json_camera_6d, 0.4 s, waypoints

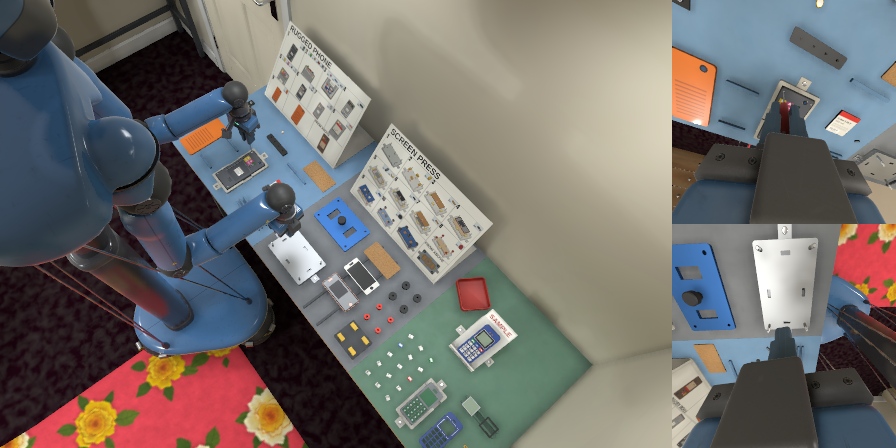R -141 23 1377, 0 41 91, -68 67 -30, 0. L -296 -291 1551, 0 40 91, 80 54 -24, 14. Base. Camera 1407, 0 -40 -92
{"right": {"position": [-0.141, 0.023, 1.377], "rotation": [0.729, 0.626, -0.277, -0.684, 0.666, -0.298], "gripper": 0.000}, "left": {"position": [-0.296, -0.291, 1.551], "rotation": [0.594, -0.735, 0.327, 0.804, 0.544, -0.238], "gripper": 0.014}, "base": [0.000, 0.000, 0.000]}

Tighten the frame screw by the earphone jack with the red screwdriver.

{"right": {"position": [-0.141, 0.023, 1.377], "rotation": [0.729, 0.626, -0.276, -0.684, 0.666, -0.298], "gripper": 0.000}, "left": {"position": [-0.298, -0.291, 1.550], "rotation": [-0.289, -0.877, 0.385, 0.957, -0.267, 0.110], "gripper": 0.000}, "base": [0.000, 0.000, 0.000]}
